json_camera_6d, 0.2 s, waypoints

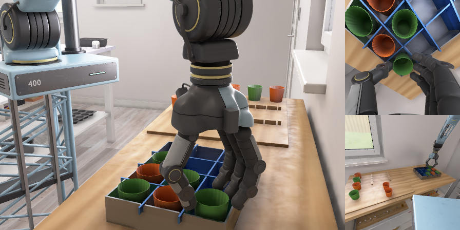R 59 121 557, 2 95 30, 92 -14 36, 52, tips 0 -37 176, 30 32 178, 0 38 179, -30 33 178. Camera 356, 0 -96 -29
{"arm": {"position": [0.059, 0.121, 0.557], "rotation": [-0.381, -0.271, 0.884, 0.924, -0.135, 0.357], "gripper": 0.052, "thumb": [0.000, -0.037, 0.176], "index": [0.030, 0.032, 0.178], "middle": [0.000, 0.038, 0.179], "ring": [-0.030, 0.033, 0.178]}}

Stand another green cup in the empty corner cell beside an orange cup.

{"arm": {"position": [0.058, 0.122, 0.557], "rotation": [-0.381, -0.271, 0.884, 0.924, -0.135, 0.357], "gripper": 0.054, "thumb": [0.000, -0.039, 0.176], "index": [0.030, 0.036, 0.178], "middle": [0.000, 0.040, 0.179], "ring": [-0.030, 0.036, 0.178]}}
